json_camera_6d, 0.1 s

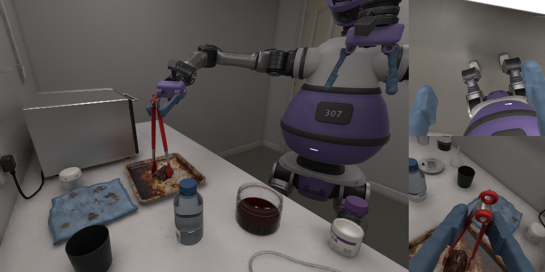R -135 -74 556, -29 71 -64, -95 -12 30, 23. L 348 -111 442, 0 94 35, -85 -19 50, 100. Camera 346, 0 -94 -35
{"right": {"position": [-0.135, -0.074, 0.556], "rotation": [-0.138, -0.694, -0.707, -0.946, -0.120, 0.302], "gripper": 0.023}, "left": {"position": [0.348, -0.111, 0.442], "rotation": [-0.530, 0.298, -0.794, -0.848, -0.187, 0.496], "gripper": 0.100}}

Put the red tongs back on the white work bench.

{"right": {"position": [-0.135, -0.077, 0.554], "rotation": [-0.140, -0.693, -0.707, -0.945, -0.118, 0.304], "gripper": 0.022}, "left": {"position": [0.348, -0.111, 0.443], "rotation": [-0.530, 0.298, -0.794, -0.848, -0.186, 0.497], "gripper": 0.100}}
